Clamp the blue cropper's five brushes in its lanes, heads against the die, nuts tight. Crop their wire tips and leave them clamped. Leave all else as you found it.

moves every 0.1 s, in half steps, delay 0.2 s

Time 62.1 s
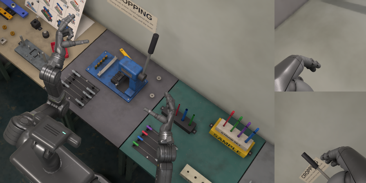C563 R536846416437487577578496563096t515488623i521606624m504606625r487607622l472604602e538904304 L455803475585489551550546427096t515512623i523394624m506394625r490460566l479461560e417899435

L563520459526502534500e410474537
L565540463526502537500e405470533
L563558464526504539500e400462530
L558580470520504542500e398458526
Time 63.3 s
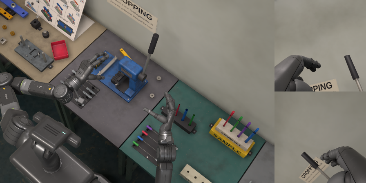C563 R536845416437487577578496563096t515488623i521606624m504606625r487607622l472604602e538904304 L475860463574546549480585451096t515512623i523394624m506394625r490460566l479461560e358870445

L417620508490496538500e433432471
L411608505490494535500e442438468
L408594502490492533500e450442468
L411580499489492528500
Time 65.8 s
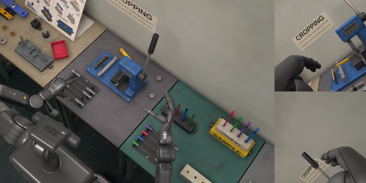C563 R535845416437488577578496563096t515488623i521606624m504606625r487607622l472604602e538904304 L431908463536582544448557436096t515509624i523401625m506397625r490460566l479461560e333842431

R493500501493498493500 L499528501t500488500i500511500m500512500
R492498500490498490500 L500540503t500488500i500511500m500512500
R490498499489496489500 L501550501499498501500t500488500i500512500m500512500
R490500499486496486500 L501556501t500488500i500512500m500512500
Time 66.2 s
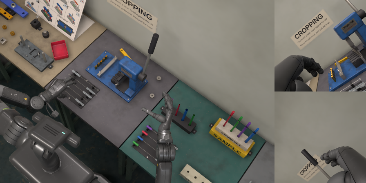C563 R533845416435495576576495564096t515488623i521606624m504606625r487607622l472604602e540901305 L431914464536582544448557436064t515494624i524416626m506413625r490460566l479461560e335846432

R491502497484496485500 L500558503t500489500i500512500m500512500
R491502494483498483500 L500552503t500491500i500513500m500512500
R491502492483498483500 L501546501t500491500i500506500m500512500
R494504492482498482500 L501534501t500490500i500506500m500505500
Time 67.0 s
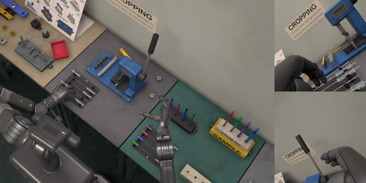C563 R530848414436529571573495568096t515488623i521606624m504606625r487607622l472604602e551889304 L431932465535583544448556435018t515470625i524437626m506436626r490460566l479461560e339858435

R503504486484502485500 L501510499t500498500i499500500m500501500r500500501l501500500
R504504484486502486500 L501510499i500498501r500500501l500500501
R506504486486502486500 L500510500l500500501
R507504487487502490500 L500510500
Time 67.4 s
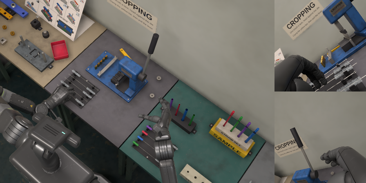C563 R530850410442544568574494567096t515488623i521606624m504606625r487607622l472604602e555882303 L431934465534583544448556435013t516467624i523439625m506439625r490460566l479461559e340860435

R506502489489502492500 L500512500
R504500490493502493500 L501512499
R503500494496502496500 L501510499
L500510500
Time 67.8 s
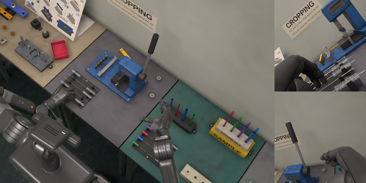C563 R531851408446554565574495567096t515488623i521606624m504606625r487607622l472604602e557878302 L431937465534583544448556435015t515468624i524438626m506438625r490460566l478461560e341861435

L501508501
hold
L501500499
hold
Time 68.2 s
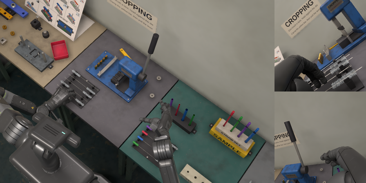C563 R531851408447554565575495566096t515488623i521606624m504606625r487607622l472604602e557878302 L431939465534583544448556435015t515468624i524438626m506438625r490460566l478461560e341863436

hold
L506506506t500497500i500503500m500502500
L509514511500500497500t500494500i500506500m500505500
L507514510i500506500
L504508504t500495500i500507500m500505500
Lt500495500i500507500m500505500
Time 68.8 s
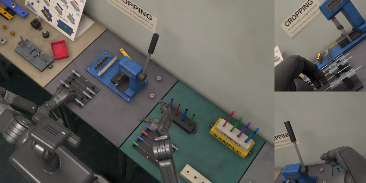C563 R531851408447554565575495566096t515488623i521606624m504606625r487607622l472604602e557878302 L432941466535583544449556435008t515464625i524442626m506441625r490460566l478461560e342865436

Lt500495500m500505500
Lt500499500m500503500
Lt500496498i499504498m500500499r500500499l500500499
L500496500r500500498l500500498
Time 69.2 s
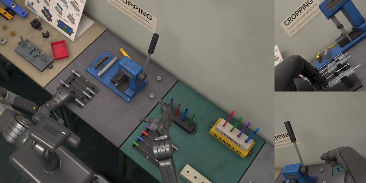C563 R531851408447554565575495566096t515488623i521606624m504606625r487607622l472604602e557878302 L432942466535583544449556435000t515461625i524447626m506446626r490460566l478461560e343865436

L500486500r500500497
L501476501t500497499i499502499l501500498
L513466513
L527462527
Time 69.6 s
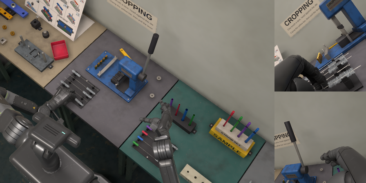C563 R531851408447554565575495566096t515488623i521606624m504606625r487607622l472604602e557878302 L432940466535583544449556435000t515460624i524449625m506445625r490460564l478461558e342864436

L547468546
L564476560
L570482569e543522528
L570482569
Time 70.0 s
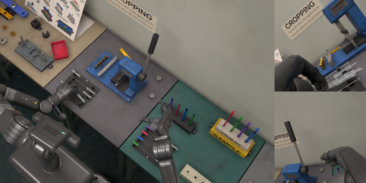C563 R531851408447554565575495566096t515488623i521606624m504606625r487607622l472604602e557878302 L439933473535583544449556435000t515460624i524449625m506445625r490460563l479461557e345865438

L570480569
L570482569
L570482569
L570484569504500499500e562520528
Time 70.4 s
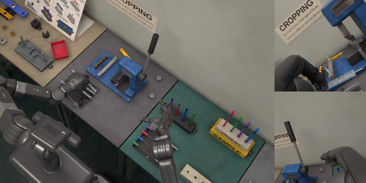C563 R531851408447554565575495566096t515488623i521606624m504606625r487607622l472604602e557878302 L454930488535583544449556435000t515460624i524448625m506445625r490460563l479461557e356870444

L571490567507500496500e568524525
L570498566510500493500e571532517
L568506565510500493500e576536511
L567516563508500494500t501497499i500501500m500502499r500499499e582538508
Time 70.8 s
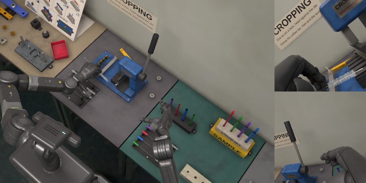C563 R531851408447554565575495566096t515488623i521606624m504606625r487607622l472604602e557878302 L469928503537581546449559437000t515460624i524449625m506445625r490460563l479461557e370875449

L561526558e582536502
L553528552e579530500
L537522537
L521514521
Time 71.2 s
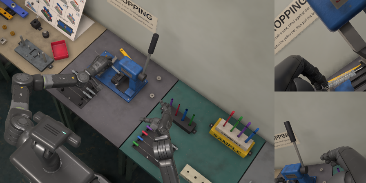C563 R532851408447554565575495566096t515488623i521606624m504606625r487607622l472604602e557878302 L483932516539578549451563440000t515460624i524448626m506446625r490459562l479461557e387882450

L509506508
hold
hold
hold
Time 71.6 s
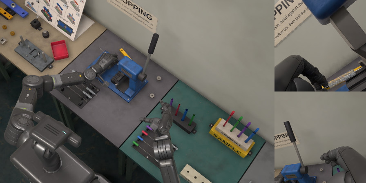C563 R532851408447554565575495566096t515488623i521606624m504606625r487607622l472604602e557878302 L488935521540577549451563440000t515460624i524448626m506446625r490459562l479461557e392884449

hold
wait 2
L496496499
hold
hold
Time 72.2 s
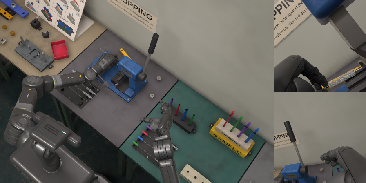C563 R532851408447554565575495566096t515488623i521606624m504606625r487607622l472604602e557878302 L488935521539577549451563440000t515460624i524448626m506446625r490459562l479461557e392884449

hold
L500504497496494493500
L503512497491490489500
L501516496494492492500
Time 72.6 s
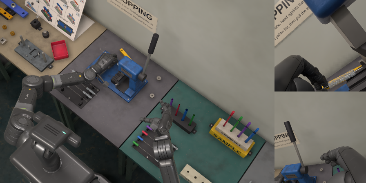C563 R532851408447554565575495566096t515488623i521606624m504606625r487607622l472604602e557878302 L488935521540577549453563438000t515460624i524448626m506446625r490459562l479461557e392884449

L500512497
L500510497
L501504499
L506500494
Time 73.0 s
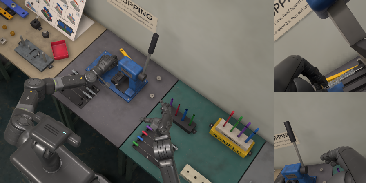C563 R532851408447554565575495566096t515488623i521606624m504606625r487607622l472604602e557878302 L488938520541577549458563435000t515460624i524448626m506446625r490459562l479461557e394887447

L510498490
L514498486
L515496484
L514496486
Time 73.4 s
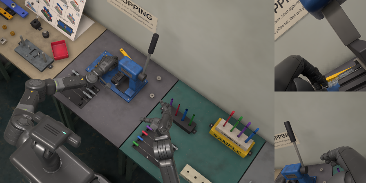C563 R532851408447554565575495566096t515488623i521606624m504606625r487607622l472604602e557878302 L490939519541577549458563435000t515460624i524448626m506446625r490459562l479461557e395888447

L511496489
hold
hold
hold
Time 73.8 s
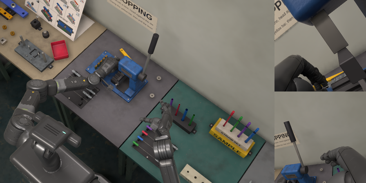C563 R532851408447554565575495566096t515488623i521606624m504606625r487607622l472604602e557878302 L492938517541577549458563435000t515460624i524448626m506446625r490459562l479461557e396888447

L503498497
L504498496
hold
hold
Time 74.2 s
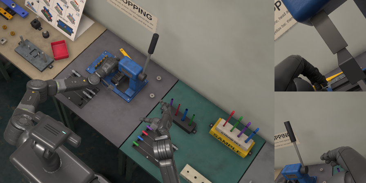C563 R532851408447554565575495566096t515488623i521606624m504606625r487607622l472604602e557878302 L493939517541577549458563435000t515460624i524448626m506446625r490459562l479461557e396888446

Lt501499500m500501500
Lt501500500i500499500m500501500
Lt500501500m500499500
Lt500502500i500498500m500498500
Lt500503500i500497500m500497500
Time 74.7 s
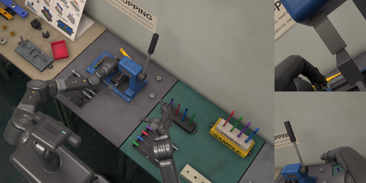C563 R532851408447554565575495566096t515488623i521606624m504606625r487607622l472604602e557878302 L493939517541577549458563435000t515461624i524448626m506446625r490459562l479461557e396888446

Lt500503500i500496500m500496500
Lt500506500i500490500m500494500r500500501l500500501
Li500492500r500500502l500500502
Li500495499
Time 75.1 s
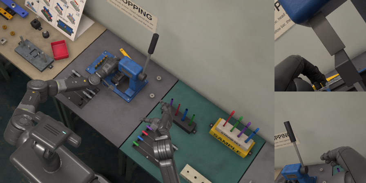C563 R532851408447554565575495566096t515488623i521606624m504606625r487607622l472604602e557878302 L493939516541577549458563435006t514464624i524444626m506442625r490459562l479461557e396888446

Lr500500502l500500502
hold
hold
L496494499
L491490494r500501501e489488509
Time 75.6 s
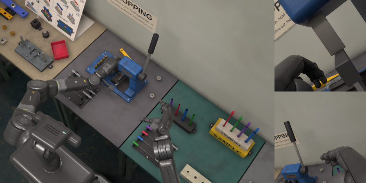C563 R532851408447554565575495566096t515488623i521606624m504606625r487607622l472604602e557878302 L493939516541577549458563435015t515468624i524437625m506438625r491459565l479461559e396888446

L491482494e485484510
L493474496
L490466493497506503500
L483460489497520509500
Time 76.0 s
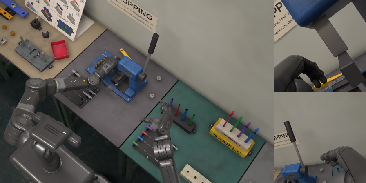C563 R532851408447554565575495566096t515488623i521606624m504606625r487607622l472604602e557878302 L492936516541577549458563435015t515468624i524437625m506438625r491460566l479461560e394886448

L472462483497536514500
L465472479496552518500
L457480478493562521500
L457482475492566523500
